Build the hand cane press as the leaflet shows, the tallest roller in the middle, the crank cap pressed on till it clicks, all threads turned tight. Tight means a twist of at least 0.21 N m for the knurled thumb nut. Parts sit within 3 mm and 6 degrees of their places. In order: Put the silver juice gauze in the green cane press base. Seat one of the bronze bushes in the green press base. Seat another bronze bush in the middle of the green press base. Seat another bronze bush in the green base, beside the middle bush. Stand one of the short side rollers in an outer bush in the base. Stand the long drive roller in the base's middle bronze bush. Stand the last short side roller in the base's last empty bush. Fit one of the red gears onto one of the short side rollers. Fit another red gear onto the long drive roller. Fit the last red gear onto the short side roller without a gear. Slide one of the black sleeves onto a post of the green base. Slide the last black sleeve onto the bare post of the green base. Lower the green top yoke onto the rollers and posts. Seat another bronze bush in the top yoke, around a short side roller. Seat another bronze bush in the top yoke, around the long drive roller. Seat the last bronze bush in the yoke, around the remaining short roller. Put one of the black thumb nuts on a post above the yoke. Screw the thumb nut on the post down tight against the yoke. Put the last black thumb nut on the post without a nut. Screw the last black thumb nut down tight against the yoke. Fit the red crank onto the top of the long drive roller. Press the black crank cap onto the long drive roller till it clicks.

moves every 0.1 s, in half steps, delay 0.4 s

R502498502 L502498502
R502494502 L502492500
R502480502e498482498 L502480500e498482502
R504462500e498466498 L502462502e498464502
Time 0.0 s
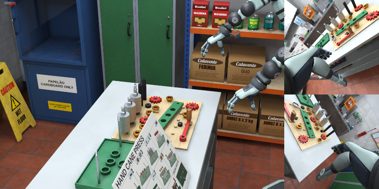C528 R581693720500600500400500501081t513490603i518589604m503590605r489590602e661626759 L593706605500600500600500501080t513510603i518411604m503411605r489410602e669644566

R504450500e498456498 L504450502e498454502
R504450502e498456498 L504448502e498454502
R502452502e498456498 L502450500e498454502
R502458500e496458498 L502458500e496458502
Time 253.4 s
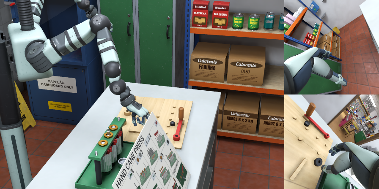C528 R490734620500600500591500460043t513512604i520567605m506567605r492534556e447635672 L436690812499600500407500464080t513510603i518411604m503411605r489410602e350628822

R497502500
R500516500
R500530500
R500532500
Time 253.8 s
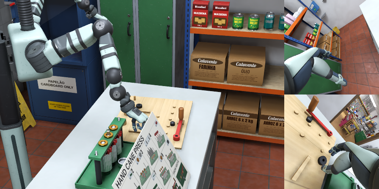C528 R490738620500600500592500460043t513512604i520567605m506567605r492534556e450640671 L436690812499600500407500464080t513510603i518411604m503411605r489410602e350628822

R499526498
R497514500
hold
hold
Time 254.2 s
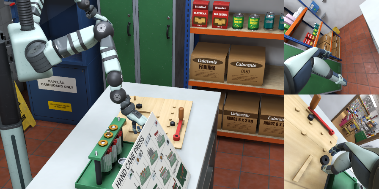C528 R490743620500600500592500460043t513512604i520567605m506567605r492534556e451642670 L437690812499600500407500464080t513510603i518411604m503411605r489410602e350628822

Rt500502500i500498500m500498500
Rt500505500i500495500m500495500
hold
Rt500505500i500495500m500495500
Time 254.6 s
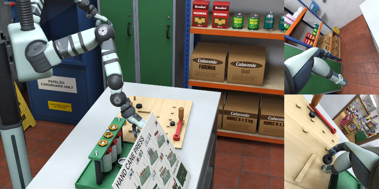C528 R490745620500600500592500460043t513512604i520567605m506567605r492534556e452645670 L436690812499600500407500464080t513510603i518411604m503411605r489410602e350628822

Rt500504500i500495500m500495500
Rt500504500i500495500m500495500
Rt500504500i500495500m500495500
Rt500504500i500495500m500495500
Rt500499500i500495500m500499500
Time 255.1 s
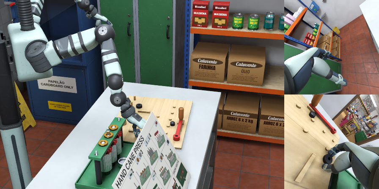C528 R490745620500600500592500460034t513516604i520562605m506562605r492534556e452645670 L437690812499600500407500464080t513510603i518411604m503411605r489410602e350628822

Rt500504499i500498499m500498499
Rt501513497i499496498m499494497r500500498
Rt502521495i499494498m499491497
Rt501516497i499494499m499493498r500500497
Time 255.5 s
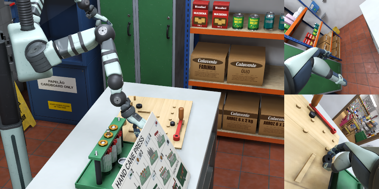C528 R490745620500600500592500460026t513519605i520557605m506557606r492534556e452645670 L436690812499600500407500464080t513510603i518411604m503411605r489410602e350628822

Ri499493499
Rt501514496i499492498m500492497r500500498
Rr500500498
Rt501515496i499492498m500491497r500500498
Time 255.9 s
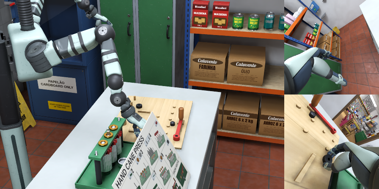C528 R490745620500600500592500460023t513521604i520556605m505556605r492534554e452645670 L436690812499600500407499464080t513510603i518411604m503411605r489410602e350628822

Rm500492497r500500498
Rr500500498
Rr500500498
R499500498
Rt501516495i498491497r500501498
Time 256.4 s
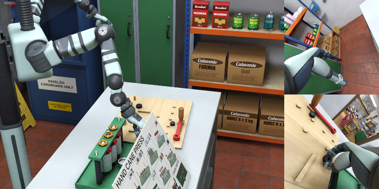C528 R490745620500600500592500460022t513521604i520556605m505556605r492534551e452645670 L436690812499600500407500464080t513510603i518411604m503411605r489410602e350628822

hold
Rt501517495m500491497
Rr500501499
R498476497
R499436498r500501499
R497404500
R494394499e465430520
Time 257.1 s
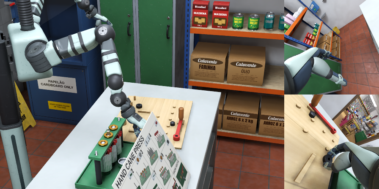C528 R490745620500600500592500460022t513521604i520556605m505556605r492535548e452645670 L436690812499600500407500464080t513510603i518411604m503411605r489410602e350628822

R489396496498490501500
R481400489498474501500
R471412479500458500500t501519495
R461432469502444499500t501520494i499491497
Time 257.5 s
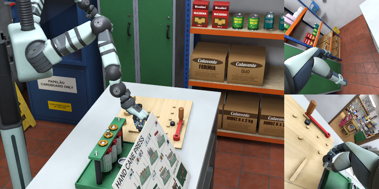C528 R490731620501600500591500460022t513521604i520556605m505556605r492536547e448636671 L437690812499600500407499464080t513510603i518411604m503411605r489410602e350628822

R452454464502432499500i499490497m500490496
R448468462502426499500
R448476462502422499500
R448482462500422500500e461500387
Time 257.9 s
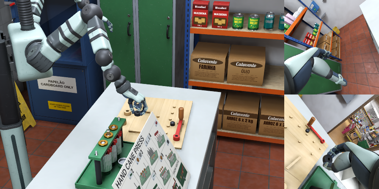C528 R485711617500600499598499481022t513521604i520556605m505556605r492536546e440622667 L436690813499600500407499464080t513510603i518411604m503411605r489410602e351628822

R450490465500428500500e452502395
R456502473500440500500e461512414
R468510482500458500500e477516444
R487506493500480500500
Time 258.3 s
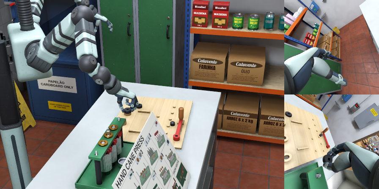C528 R475705609501600500594499535022t512521604i520556605m505556605r492536546e434617644 L436690812499600500407500464080t513510603i518411604m503411605r489410602e351628822

hold
hold
hold
R496498501
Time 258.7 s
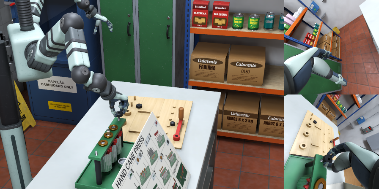C528 R467706604501600501574499567022t512521604i520556605m505556605r492536546e426618626 L436690812499600500407500464080t513510603i518411604m503411605r489410602e351628822

hold
R495502504499500498500
R495506506497500500500
R496504505497500500500
